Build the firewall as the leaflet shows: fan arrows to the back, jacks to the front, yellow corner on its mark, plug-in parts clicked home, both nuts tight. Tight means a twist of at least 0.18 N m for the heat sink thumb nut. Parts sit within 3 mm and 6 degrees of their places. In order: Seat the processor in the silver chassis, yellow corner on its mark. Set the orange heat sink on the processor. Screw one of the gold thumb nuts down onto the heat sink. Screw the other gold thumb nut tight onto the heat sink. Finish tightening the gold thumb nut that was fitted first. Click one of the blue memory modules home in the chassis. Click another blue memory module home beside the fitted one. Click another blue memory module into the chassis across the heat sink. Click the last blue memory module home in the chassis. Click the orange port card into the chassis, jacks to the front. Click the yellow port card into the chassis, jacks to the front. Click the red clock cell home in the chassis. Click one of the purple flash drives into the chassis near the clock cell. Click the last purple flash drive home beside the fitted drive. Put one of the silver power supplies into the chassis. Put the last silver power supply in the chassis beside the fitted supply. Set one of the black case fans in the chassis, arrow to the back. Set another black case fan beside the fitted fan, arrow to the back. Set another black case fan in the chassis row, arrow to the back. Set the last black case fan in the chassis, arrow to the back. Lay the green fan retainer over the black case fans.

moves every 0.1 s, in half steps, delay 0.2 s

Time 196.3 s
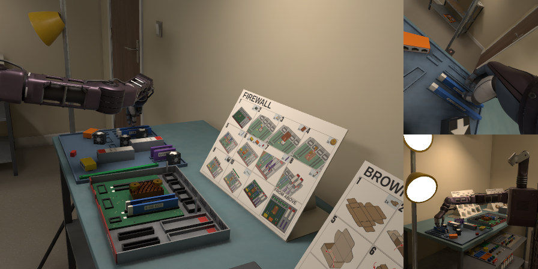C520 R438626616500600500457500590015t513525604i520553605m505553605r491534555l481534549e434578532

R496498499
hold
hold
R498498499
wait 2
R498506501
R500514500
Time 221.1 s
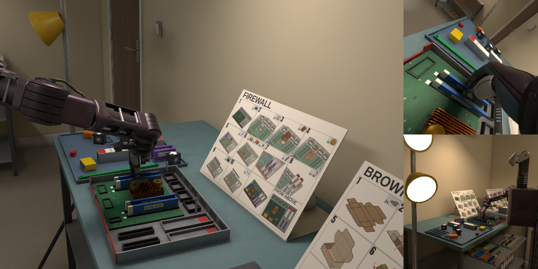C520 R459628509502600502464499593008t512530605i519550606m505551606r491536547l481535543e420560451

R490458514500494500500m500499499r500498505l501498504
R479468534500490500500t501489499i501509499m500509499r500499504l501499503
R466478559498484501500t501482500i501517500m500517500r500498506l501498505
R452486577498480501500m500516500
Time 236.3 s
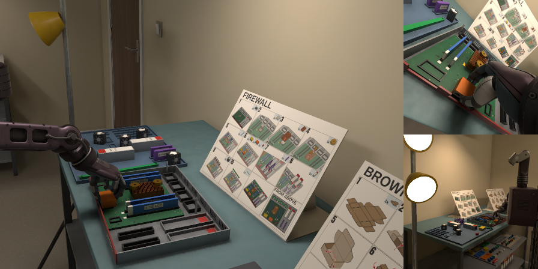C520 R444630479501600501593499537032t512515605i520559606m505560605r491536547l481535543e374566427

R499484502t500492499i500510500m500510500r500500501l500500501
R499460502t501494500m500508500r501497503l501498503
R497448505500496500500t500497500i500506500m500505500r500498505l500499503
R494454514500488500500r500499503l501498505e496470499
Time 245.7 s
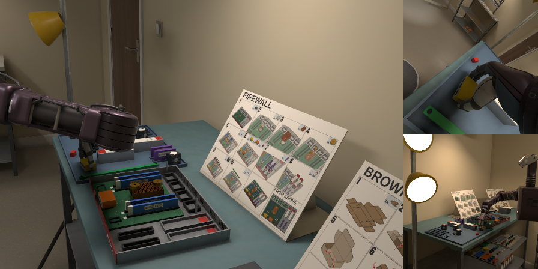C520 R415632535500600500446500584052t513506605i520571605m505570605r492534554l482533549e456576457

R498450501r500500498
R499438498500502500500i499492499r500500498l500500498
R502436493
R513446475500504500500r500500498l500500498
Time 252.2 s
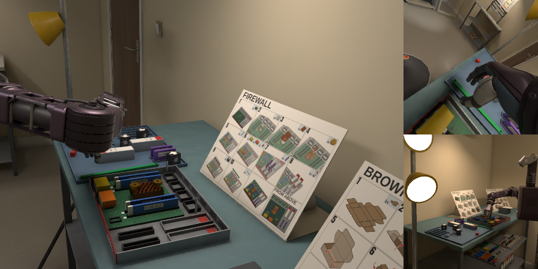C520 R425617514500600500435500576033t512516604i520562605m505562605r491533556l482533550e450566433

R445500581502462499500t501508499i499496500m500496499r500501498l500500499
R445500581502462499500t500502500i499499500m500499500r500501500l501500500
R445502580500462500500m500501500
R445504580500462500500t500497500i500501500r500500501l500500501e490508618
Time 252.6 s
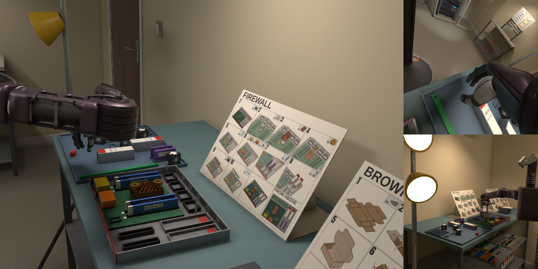C520 R414617531500600500417500556025t513520604i520558605m505558605r491534555l482533550e457570458

R445508581502462499500t500498500
R448518576502464499500
R452530569500464500500
R462538553500468500500
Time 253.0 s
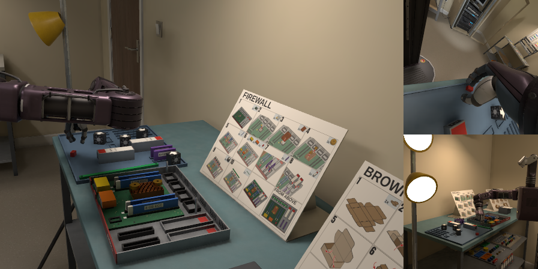C520 R404618548500600500405500531025t513521604i520558605m505559605r491534556l482533550e455572483

R476540532502474499500
R488532514502484499500
R495518504
R498508501
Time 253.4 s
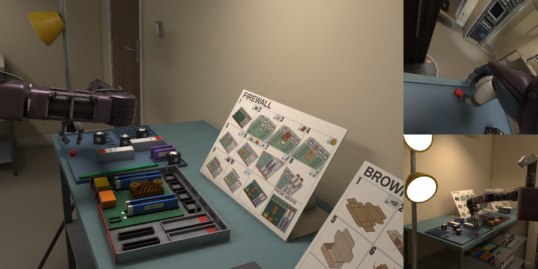C520 R397625559500600500400500509026t513520604i520558605m505559605r491534556l482533550e448578500

hold
hold
hold
R498502494500504500500
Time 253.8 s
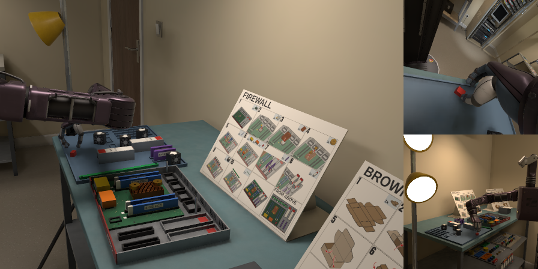C520 R396628560500600500400500506026t513520604i520558605m505559605r491534556l482533550e447579501

R501506489499506498500
R501516491
R499524498500502500500e501506496
R496522501
R498514501
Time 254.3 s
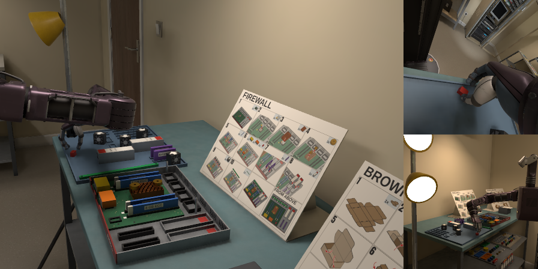C520 R397629558500600500400500509026t513520604i520558605m505559605r491534556l482533550e448580500

R498506499
R498504499
hold
hold
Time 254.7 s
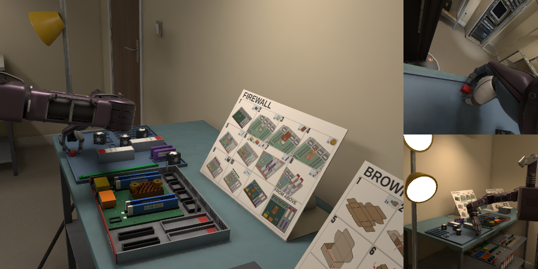C520 R397633558500600500400500509026t513520604i520558605m505559605r491534556l482533550e447581500

Rt500505500i500496500m500495500
hold
Ri500495500m500495500
Rt500504500i500495500m500495500
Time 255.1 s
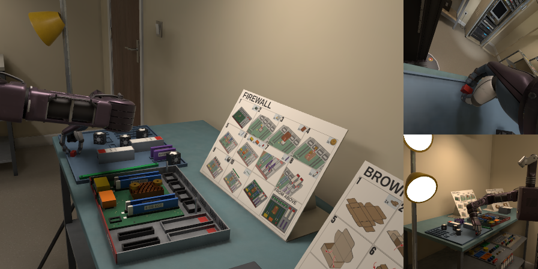C520 R397633558500600500400500509022t513522604i520556605m505557605r491534556l482533550e447581500

Rt500503500i500495500m500495500
Rt500503500i500495500m500495500
Rt500499500
Rt500505499i500498499m500498499r500500499
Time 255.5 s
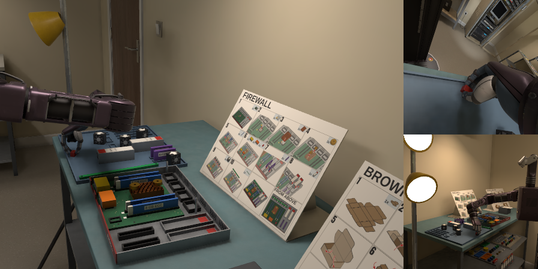C520 R397633558500600500400500509012t513526604i520551605m505551606r491534556l482533550e447581500

Rt501512496i499496498m500496497r500500497l501500498
Rt502517495i499495498m499495497
Rt501515495m499494497
Ri499493497m499493497r500500498l501500498
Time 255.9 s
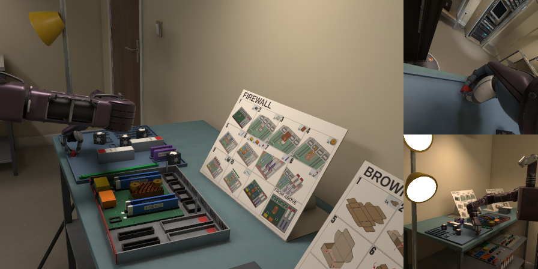C520 R397633558500600500400500509010t513527604i520550605m506550605r491534554l482533549e447581500

Ri499492497r500500498
Rr500500498l500500498
Rr500500498l500500498
hold
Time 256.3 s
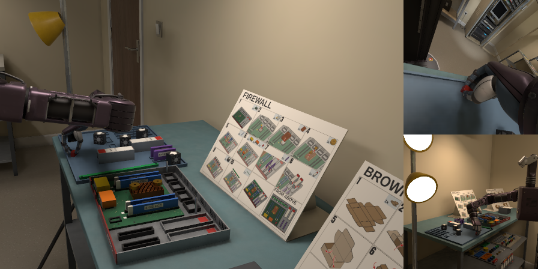C520 R397633558500600500400500509009t513528604i520550605m505550605r492534552l483533547e447581500

R498484499500502500500r500500498l500500498
R499460498500506500500
R505440488499512498500
R514430471499518498500r500501498l500501499
R528436448500522500500
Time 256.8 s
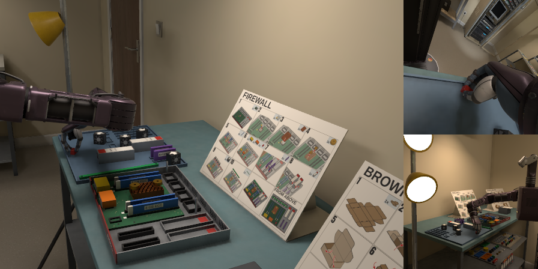C520 R397630558500600500401500511009t513528604i520550605m505550605r492534549l482533545e448579499

R540452425501526502500e537466401
R550468410500528500500
R552484403498528501500
R554494402498528501500
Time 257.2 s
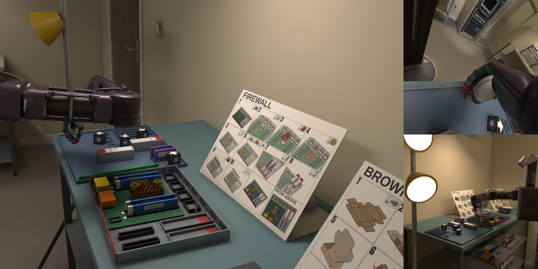C520 R403618548500600501403500526009t513528604i520550605m505550605r492535548l482534544e454572485

R554498402498528501500
R555500400500528500500
R555500400500528500500
R554500402498528499500
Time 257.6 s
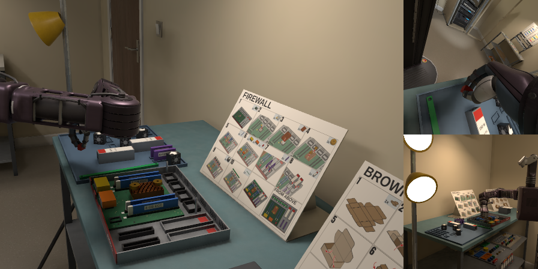C520 R414615528500600500410500545009t513528604i520550605m505550605r492535548l482534544e457569458

R554500402498528499500
R554500402498528501500
R556500401500528500500
R556498403500528500500
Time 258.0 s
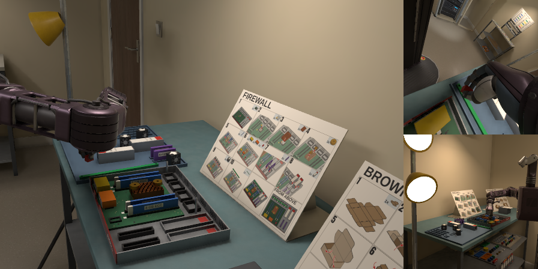C520 R425615508500600500421500562009t513528604i520550605m505550605r492535548l482534544e448566430

R556500403498528501500e424482415
R556500403498528501500
R556502403498528499500
R554506404498528499500
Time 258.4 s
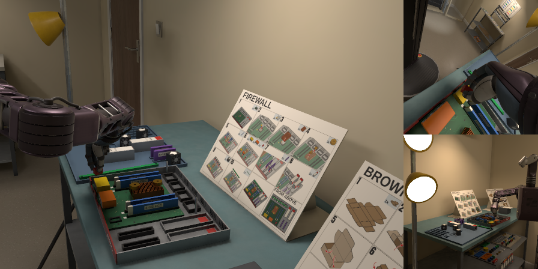C520 R436615487500600501435499576009t513528604i520550605m505550605r492535548l482534544e433560410

R552514409499526498500
R545524421500524500500
R534536441498520501500
R519544467498514501500e492512494
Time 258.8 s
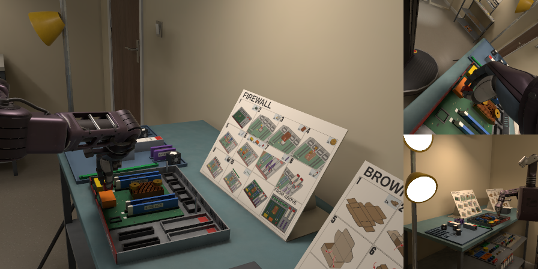C520 R446616469500600501449499586009t513528604i520550605m505550605r492535548l482534544e419558400

R509548489498508499500
R502538499
R499524504
R499510504
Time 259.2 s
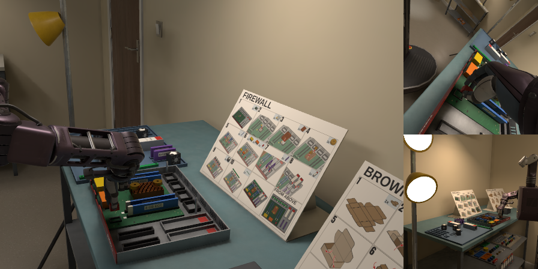C520 R452625458500600501461499592009t513528604i520550605m505550605r492535548l482534544e417559398

R499502502
hold
hold
hold
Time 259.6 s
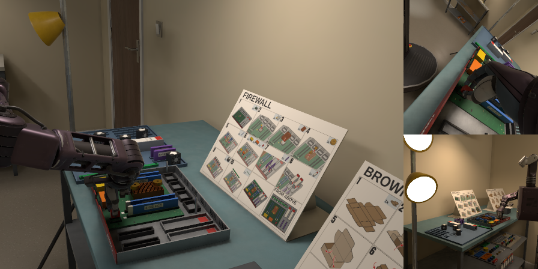C520 R453628458500600500461500592009t513528604i520550605m505550605r492535548l482534544e418560399

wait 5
R499500504
hold
hold
hold
R501502502
R499506502500502500500
R499510504
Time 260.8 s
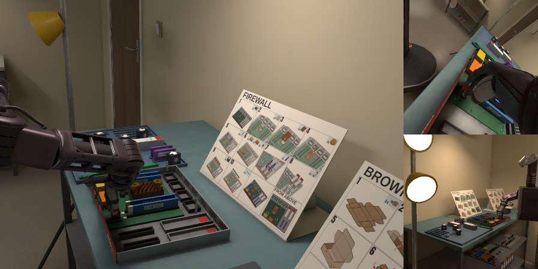C520 R452628459500600500461500592009t513528604i520550605m505550605r492535548l482534544e418560399

R497510505
R499512502
R499512502
hold
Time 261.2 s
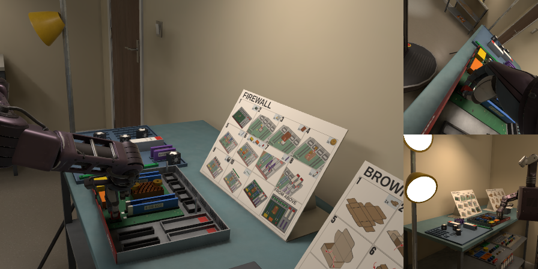C520 R452630459500600500462500593009t513528604i520550605m505550605r492535548l482534544e418560399

hold
hold
R499506502t502518493i498490496m500492496r500501500l500501500
R499512502t504531485i497483493m499485493
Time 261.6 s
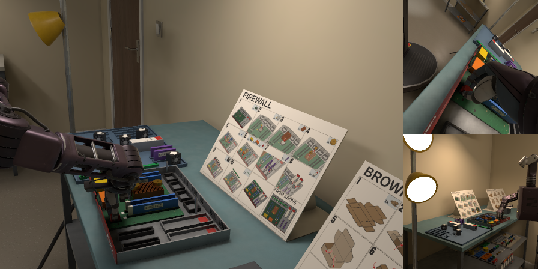C520 R452632459500600500462500593009t513528604i520550605m505550605r492535548l482534544e419560399

R501518502t506540475i496478489m499480489
R501522502t507540474
Rt507540474i495480490m501481489
Rr500501499l500500499
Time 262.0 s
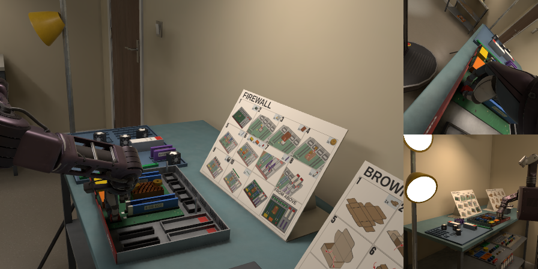C520 R452633459500600500462500593008t512528604i521548604m503548604r492535548l482535543e419560399

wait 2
R501512502t506537477i496481491m499482490
R501504502t504531484i497485494m499486493
R501498502t503527488i497488495m499488494
R499492502t502523490i497489496m500489495
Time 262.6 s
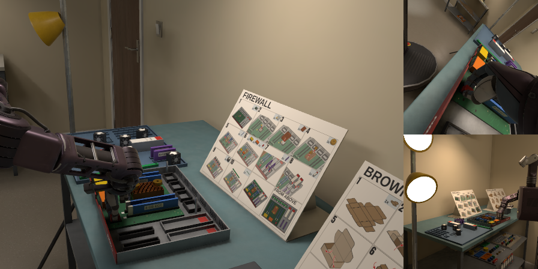C520 R452633459501600500462500593007t513529604i520548605m505549604r492536547l481535543e419560400

R499492502t502520492i499490496m499490495
Rt502519493i499491497m500491496
Rt502517494
Rt501517494i498492497m499492496
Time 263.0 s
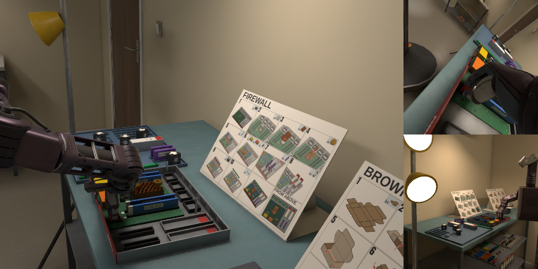C520 R452632459500600500462500592009t513528604i520549605m506549605r492536547l481535543e419560399

Rt501516494
Rt500508498i499496499m499496498
R499496502t500501500i501500500m500499500
Rt500498500i500502500m500502500
Rt500496500i500504500m501504500
R499484502t500493499i500509499m500509499r500500501l500500501
R499464502i500507500r500497503l501498503
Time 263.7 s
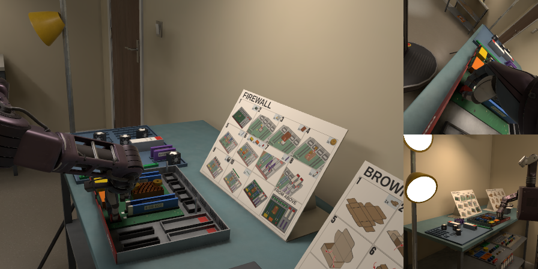C520 R452632459500600500462500593012t513526605i521550606m506551606r492536547l481535543e419560399

R500450508t500501500i499500500m499500500r500498505l500499503
R501450518i500497500r500499503l501499505
R507458542i500496500r500498503l500499504
R511468570t500503500r500500504
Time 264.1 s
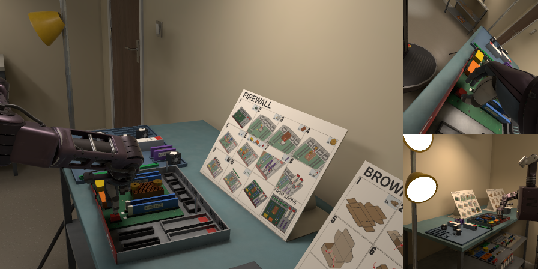C520 R453625459500600500462500593025t513520604i520557605m506558605r492534550l482534545e417559398

R516478593500498500500l500499502
R518486605
R519492609500498500500
R519496611r500500501
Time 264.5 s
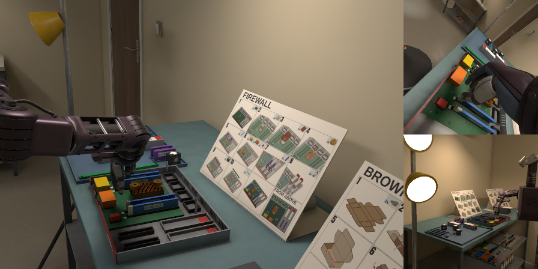C520 R455618471500600500462500592017t513525604i520554605m505554605r492534554l482533549e424559403

R517500610
R517500610502498499500
R516500608
R517500610
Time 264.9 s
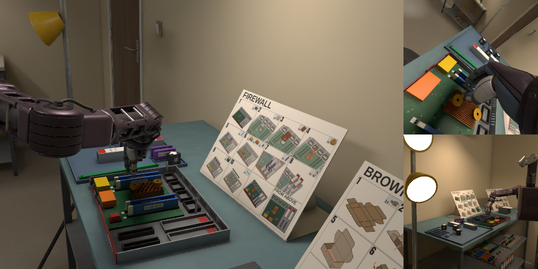C520 R459617494500600500461500592016t513525604i520554605m505554605r492534555l482532550e440563417

R517500610499498498500
R518498607e540510597
R518498607e532506599
R517498610502498499500e525508601
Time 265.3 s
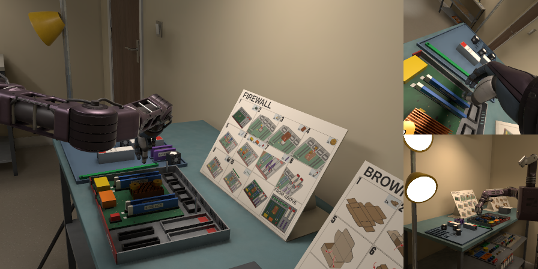C520 R463618516500600500459500591016t513525604i520554605m505554605r492534555l482532550e451567435

R517500610e518510605
R516502608e510510608
R517506604e502510608
R515512598501498498500e495510606
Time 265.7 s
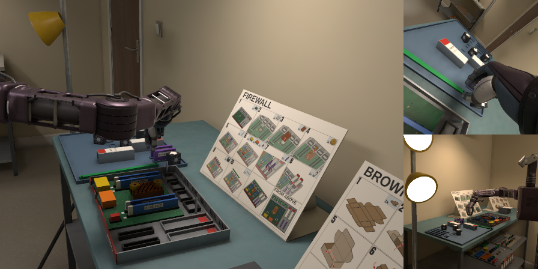C520 R467617538499600500458500591016t513525604i520554605m505554605r492534555l482532550e457568457

R512518580
R507526556
R503524530
hold
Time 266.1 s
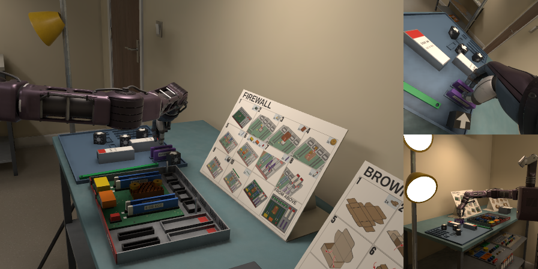C520 R471620558499600500457500590016t513525604i520554605m505554605r492534555l482532550e456570478

hold
R499498498
hold
hold
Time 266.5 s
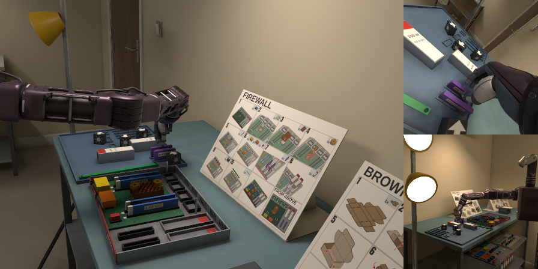C520 R472623562500600500457500590016t513525604i520554605m505554605r492534555l482532550e455572483

hold
hold
R495498497
hold
hold
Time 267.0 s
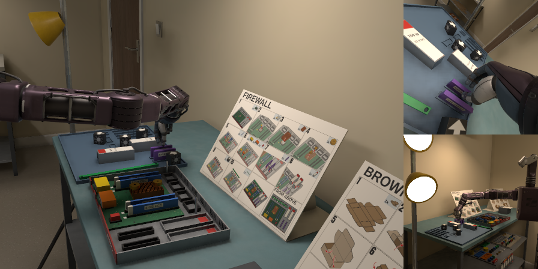C520 R472623562500600500457500590016t513525604i520554605m505554605r492534555l482532550e455572483

hold
R497500505
R495506510
R494516508
R497526503
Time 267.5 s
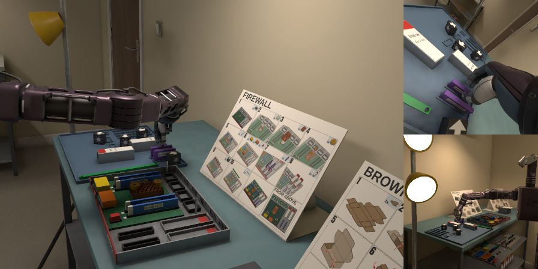C520 R472623562500600500457500590016t513525604i520554605m505554605r492534555l482532550e455572483

R498522501
R498514499
hold
R498500499
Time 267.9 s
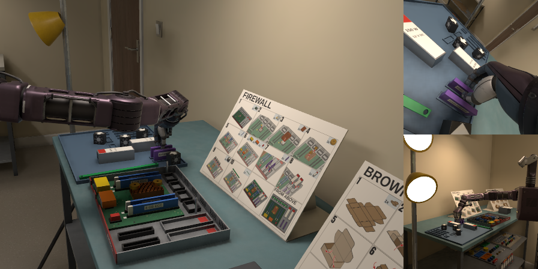C520 R471628563500600500457500590016t513525604i520554605m505554605r492534555l482532550e454575485

hold
R498500501498500501500t499504500i500495500m500495500
hold
Rt500504500i500495500m500495500
Rt500504500i500494500m500495500
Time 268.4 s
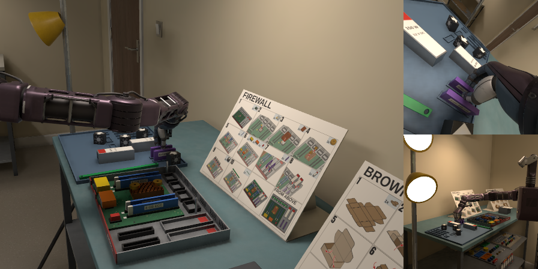C520 R471628563500600500457500590015t513526604i520553605m505553605r492534555l482532550e454575485

Rt500499500i500494500m500495500
Rt500503499i499498499m500498499
Rt501510497i498497498m500497498r500500498l501501499
Rt502518494i498496497m500496497l501500498
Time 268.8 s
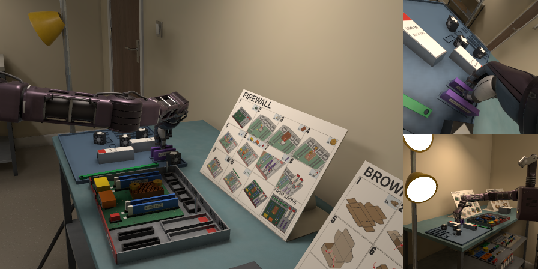C520 R471628563500600500457500590008t512528605i521547606m505548606r492534555l482532550e454575485

Rr500500497
Ri499492497m499493496l501500498
Rm499492496r500500498l501500498
Rr500500498
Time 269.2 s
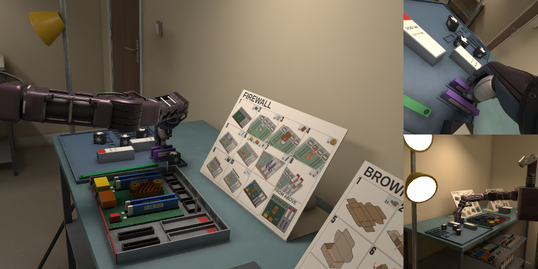C520 R471629563500600500457500590006t513530604i520548605m506548605r492534554l483533548e454575485

Rr500500498l500500498
R496494499
R496472499r499500498l500500498
R498448499
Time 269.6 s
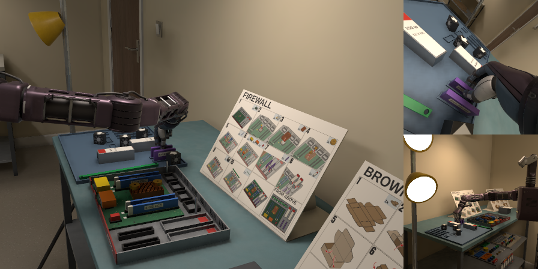C520 R471629563500600500457500590005t513530604i520548605m506548605r492534551l483533546e454575485

R497434497r500500498l500501499
R497436490
R496446472
R496460447e514474442
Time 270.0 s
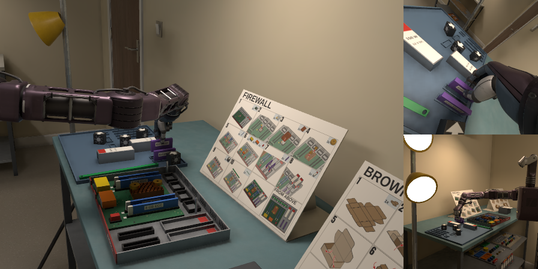C520 R471620563500600500457500590005t513530604i520548605m506548605r492534549l482533544e455571484

R496474418r500501499l500501499
R496482397
R495488389500502500500
R495494389
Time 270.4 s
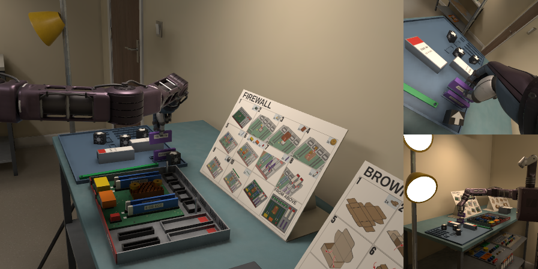C520 R471612553500600500457500590005t513530604i520548605m506548605r492534548l482534544e457567472

R495498389r499501499l500501500
R495500389e477494398
R495500389e472488400
R495500389501502502500
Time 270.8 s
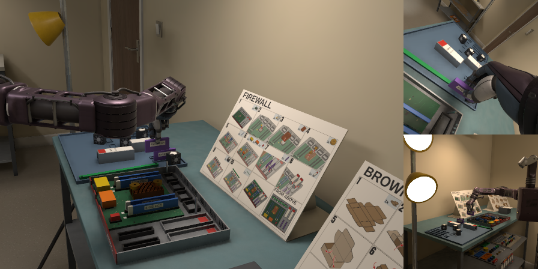C520 R470610530500600500458500591005t513530604i520548605m506548605r492535548l482535543e456566450

R495500389
R495498389
R496498390
R496500390
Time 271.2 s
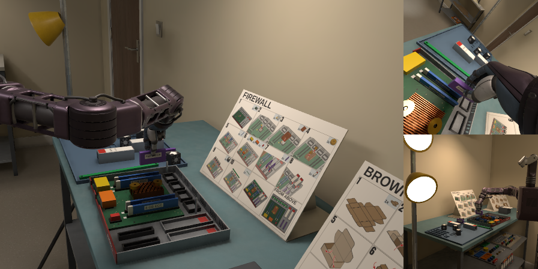C520 R470611507500600501459499591005t513530604i520548605m506548605r491536547l482535543e448564430

R496500390498502501500
R496498390
R496500390
R498502390
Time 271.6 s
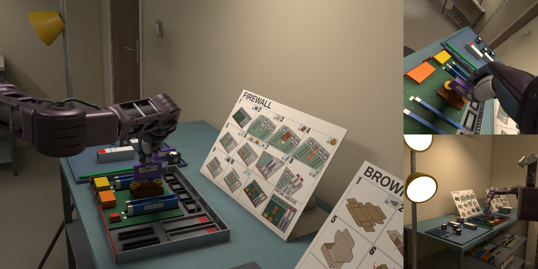C520 R469611484500600501460499592005t513530604i520548605m506548605r491536547l482535543e438562415

R498508392e453480462
R498516396500502500500e457472469
R498530411e468482478
R497540430
